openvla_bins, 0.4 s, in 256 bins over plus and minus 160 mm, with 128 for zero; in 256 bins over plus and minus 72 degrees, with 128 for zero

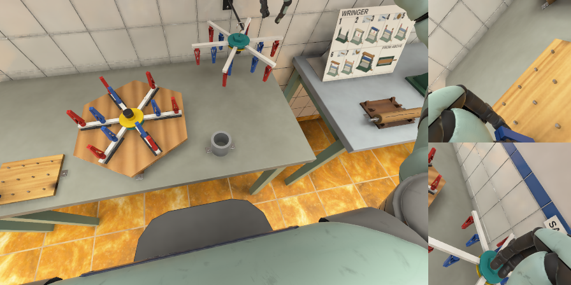R 153 -338 454, -2 47 88, -71 -62 32, 26, tips 13 20 105, 18 59 105, 3 59 105. L -691 145 495, -2 48 88, 19 87 -47, 1, tips 13 -28 104, 15 -47 105, 6 -37 53. Base. Camera 587, 2 -48 -88

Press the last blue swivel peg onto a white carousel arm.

128 128 128 128 128 128 82 128 128 128 128 128 128 128 128 128 162 103 105 128 123 120 1 128 128 128 128 128 128 128 128 128 128 128 128
